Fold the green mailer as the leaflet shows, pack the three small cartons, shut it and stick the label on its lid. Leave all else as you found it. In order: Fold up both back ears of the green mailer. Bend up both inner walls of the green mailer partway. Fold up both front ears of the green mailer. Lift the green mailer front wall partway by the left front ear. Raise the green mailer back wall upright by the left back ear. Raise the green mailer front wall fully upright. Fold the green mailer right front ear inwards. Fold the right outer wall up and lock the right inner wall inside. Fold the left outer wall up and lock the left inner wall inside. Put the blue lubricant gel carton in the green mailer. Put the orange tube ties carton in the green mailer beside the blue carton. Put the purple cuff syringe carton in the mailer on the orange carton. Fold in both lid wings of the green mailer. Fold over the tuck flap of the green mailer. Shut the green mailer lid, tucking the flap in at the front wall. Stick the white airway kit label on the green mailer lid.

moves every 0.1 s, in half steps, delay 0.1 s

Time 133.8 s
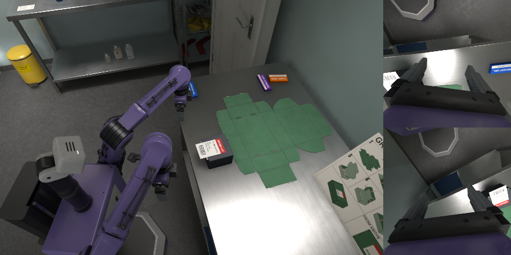C553 R472693337500600500507500600094e433675272 L483718439500600500507500600094e430671374

hold
R500496500 L500496500
R500486500e500486500 L500486500e500486500
R500472500e500472498 L500472500e500472500
R500458500e500458498 L498458500e500458500
R498448500e497452503 L498448500e498452502
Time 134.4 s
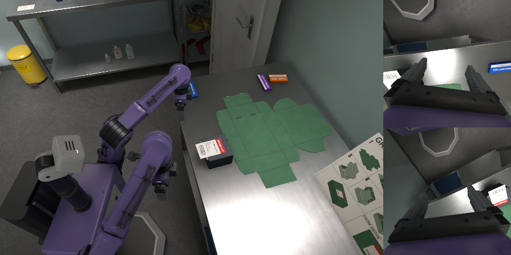C553 R472691337500600500507500600094e432672273 L483716439500600500507500600094e430669374

R500438500e497450503 L500440500e497450503
R500440500e498448500 L500440500e497448503
R500444500e500448498 L500444500e500448500
R500446498e500448498 L500446500e500448500
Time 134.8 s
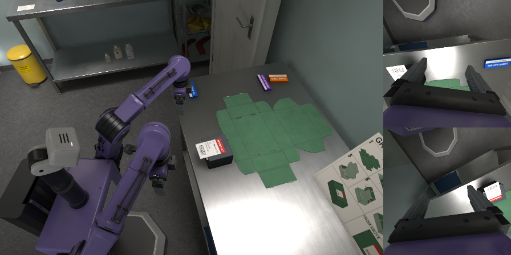C553 R472680337500600501507499600094e432663273 L482706439500600500507500600094e430660375

R500448498e500448500 L500448500e500448500
R500446500e500448500 L500446500e500448500
R500446500e500448500 L500446500e500448500
R500446500e500448500 L500446500e500448500
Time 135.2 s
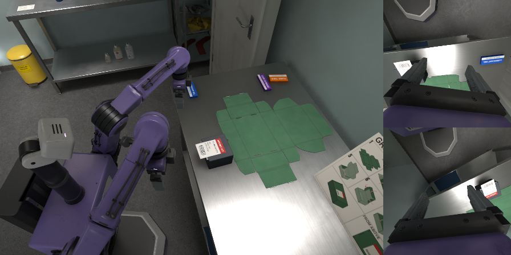C553 R472671337500600500507500600094e432653273 L482696439500600500507500600094e430650375

R500446500e500448500 L500448498e500448500
R500446500e500448500 L500448498e500448500
R500448500e500448500 L500450500e500448500
R500456500e500448498 L500456500e500450498
